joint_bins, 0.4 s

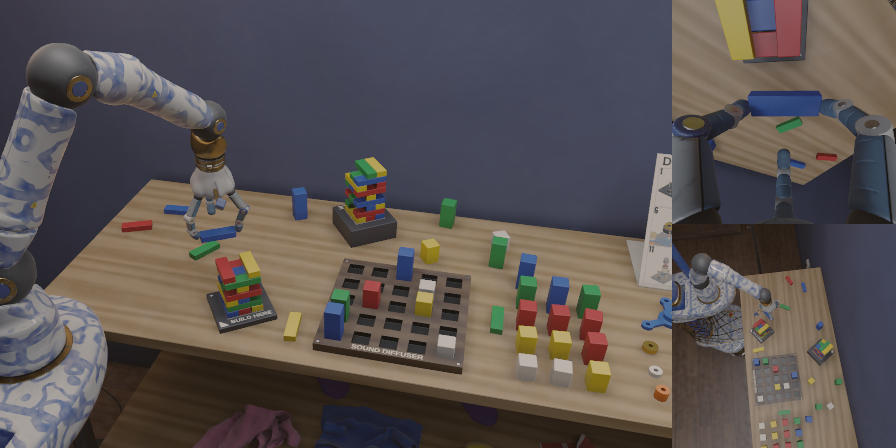R joints 51 23 25 107 -4 49 -117, 456 -202 156, 10 7 -99, -4 100 7, 82, tips 0 -50 147, 45 26 147, -39 23 146. Torso joints 525. Base. Camera -642 -711 915, 82 18 -54, 22 -98 0

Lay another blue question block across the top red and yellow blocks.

150 125 126 131 131 129 95 142 128 128 128 128 128 128 128 128 128 128 128 128 128
